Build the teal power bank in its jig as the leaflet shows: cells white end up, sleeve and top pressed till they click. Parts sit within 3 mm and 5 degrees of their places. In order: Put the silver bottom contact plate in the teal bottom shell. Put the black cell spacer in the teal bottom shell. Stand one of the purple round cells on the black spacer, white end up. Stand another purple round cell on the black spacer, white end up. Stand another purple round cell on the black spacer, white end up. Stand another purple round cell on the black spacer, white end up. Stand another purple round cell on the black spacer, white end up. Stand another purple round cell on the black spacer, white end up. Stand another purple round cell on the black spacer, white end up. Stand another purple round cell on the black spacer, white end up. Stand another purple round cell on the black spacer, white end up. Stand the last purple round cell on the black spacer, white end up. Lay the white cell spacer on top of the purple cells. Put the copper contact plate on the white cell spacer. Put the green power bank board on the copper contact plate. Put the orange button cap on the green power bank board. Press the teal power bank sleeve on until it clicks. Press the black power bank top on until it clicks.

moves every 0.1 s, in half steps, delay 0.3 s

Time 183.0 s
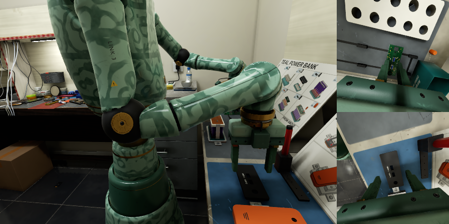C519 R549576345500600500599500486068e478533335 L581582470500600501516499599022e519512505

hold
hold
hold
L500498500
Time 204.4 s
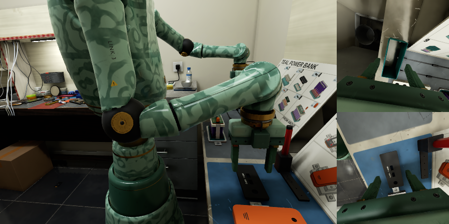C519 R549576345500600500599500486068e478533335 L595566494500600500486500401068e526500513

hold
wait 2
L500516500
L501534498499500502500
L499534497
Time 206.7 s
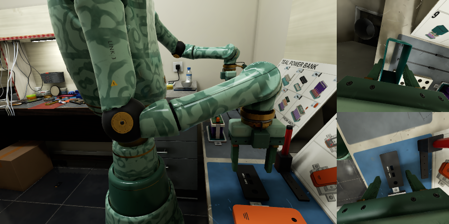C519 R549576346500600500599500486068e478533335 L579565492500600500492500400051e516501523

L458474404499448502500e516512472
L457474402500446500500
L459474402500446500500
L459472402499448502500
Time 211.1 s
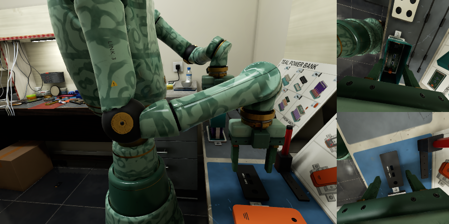C519 R549576345500600500599500486068e478533335 L544559414499600499599501487051e530509486

L500510500
L498508499
L498508499
L501510498e491510496
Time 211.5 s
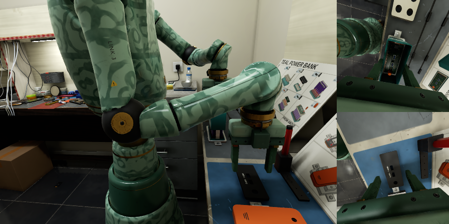C519 R549576345500600500599500486068e478533335 L544562414499600499599501487051e529510485

L501510498
L500510500
L500510500
L500510500
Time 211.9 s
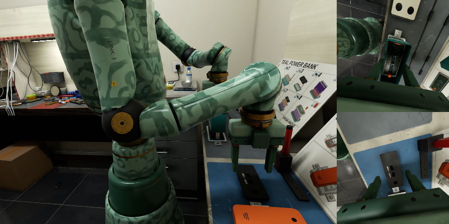C519 R549576345500600500599500486068e478533335 L544564414499600499599501487051e528511485

L498510499
L498510499
L500510500501502498500
L500510500
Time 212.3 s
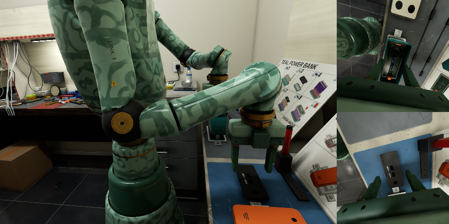C519 R549576345500600500599500486068e478533335 L544567414499600499599501487051e526512484

L500510500
L500508500
hold
hold
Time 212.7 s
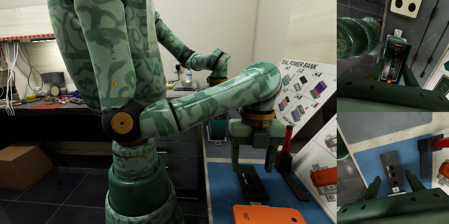C519 R549576345500600500599500486068e478533335 L544569414500600500599500486051e526513484

hold
L496504500
L494504500
L493504501
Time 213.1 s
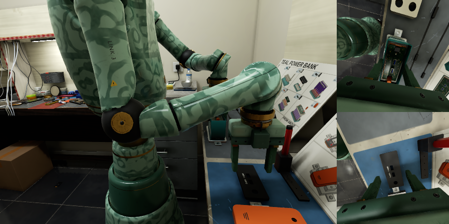C519 R548576345500600500599500486068e478533335 L544569414500600499599500486051e525514484

L493504501499500502500
L497502503
L500502506
L501504507
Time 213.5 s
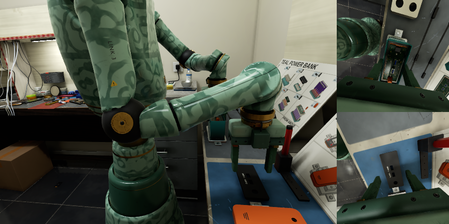C519 R549576345500600500599500486068e478533335 L544570414501600500599499486051e525514484

hold
hold
L500500500
L501500498
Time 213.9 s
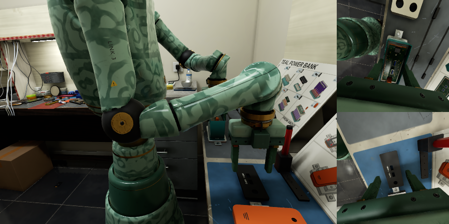C519 R549576345500600500599500486068e478533335 L544570414500600499599500486051e525514485

L501500498
hold
hold
L500506500
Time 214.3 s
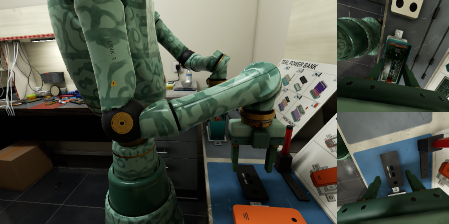C519 R549576345500600500599500486068e478533335 L544570414500600499599500486051e525514485

L500514500
L500520500
L500524500
L500524500
hold
L500516500
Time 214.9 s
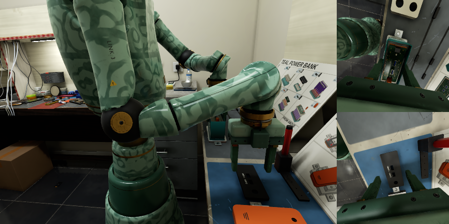C519 R548576346501600500599499486068e478533335 L544571414500600500599500486051e525514484

L500510500
L500502500
L500496500
hold
L500496500
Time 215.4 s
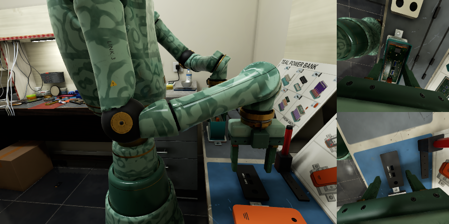C519 R548576346500600500599500486068e478533335 L544571414499600500599500486051e525514484

hold
hold
L500498500
hold
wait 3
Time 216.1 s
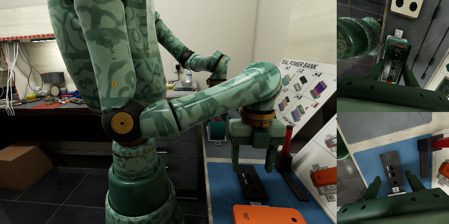C519 R549576345500600500599500486068e478533335 L544571414500600499599500486051e525514484

hold
hold
hold
L500500500500500500513
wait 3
R500502500 L497494501
R499510502 L497478501
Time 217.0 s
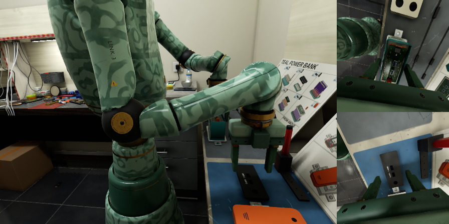C519 R549576345500600500599500486068e478533335 L544571414500600499599500486064e525514484

R498514504 L501460503
R499512502 L505454515
R499508502 L506458533
L509466560
L513474582
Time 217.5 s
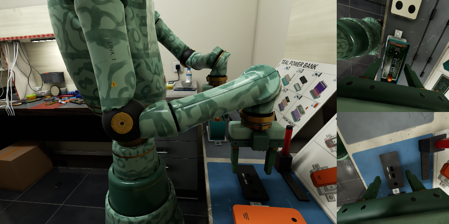C519 R549578346500600500599500486068e478533337 L544566414500600499599500486064e527512485

L518476597
L518476601e477478586
L517476603
L517476603
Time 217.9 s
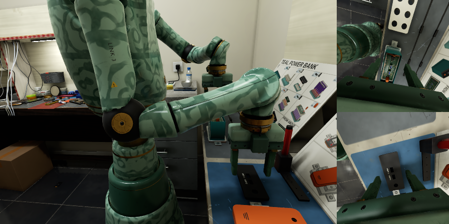C519 R549579346500600500599500486068e477534337 L547558427500600499599500486064e528507497

L519474604
L517476603
L519474604
L518476601
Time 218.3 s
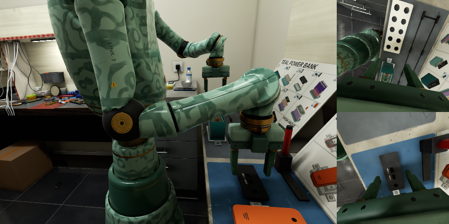C519 R548579346500600500599500486068e477533337 L550553446500600499599500486064e522501516

L516478591e460472548
L513482577
L511488557
L509494536
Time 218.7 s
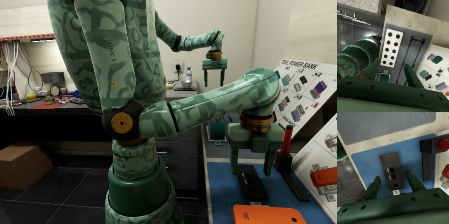C519 R548579346500600500599500486068e477533337 L555547472500600499599500486064e514492532

L504498517
L500500504
hold
hold
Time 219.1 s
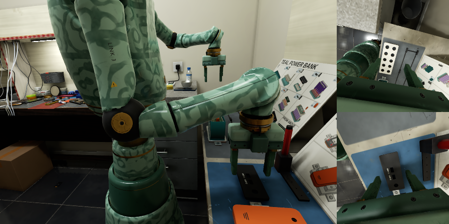C519 R548579346500600500599500486068e477534337 L558545485500600499599500486064e508488538

R500512500
R500524500e496506524
R498522499e496506531
R498516499499498502500e498504525
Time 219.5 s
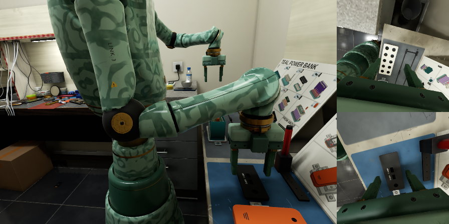C519 R549579346500600500599499486068e477534337 L558545486500600499599500486064e508488538

R497510501
R500506500
hold
hold
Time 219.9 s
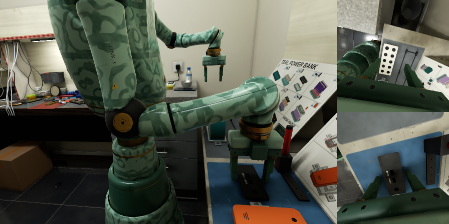C519 R548584346499600500599501487068e477535343 L558545486500600499599500486064e508488538

R500498500500500500474
hold
hold
hold
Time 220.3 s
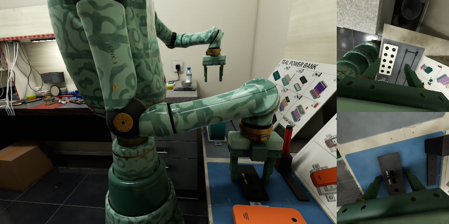C519 R548585346499600500599501487068e477535343 L558545486500600499599500486064e508488538

R498496499
R497478501
R499456502
R500430504
R498412514500500500500
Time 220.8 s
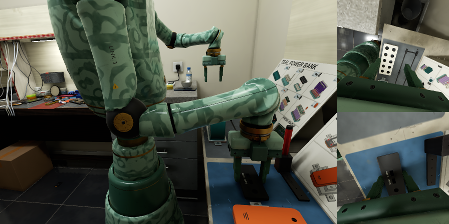C519 R548584346499600500599501487051e477535343 L558545485500600499599500486064e508488538

R496414540
R496426566502500501500
R496454587
R494478602
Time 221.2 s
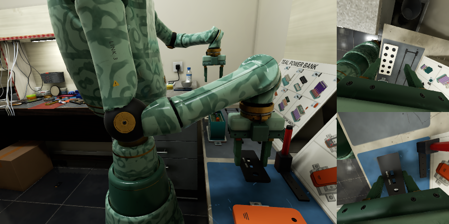C519 R548570347500600499599500487051e480532334 L558545485500600499599500486064e508488538

R493492605
R492496607
R492498607
R493498610e533500560
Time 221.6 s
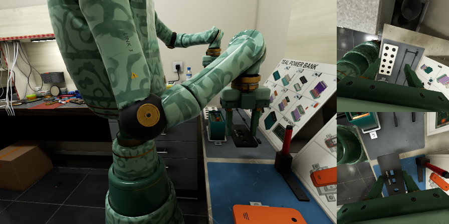C519 R547559365500600499599500487051e489530332 L558545485500600500599500486064e508488538

R494498608
R493498604
R494500593
R494500580
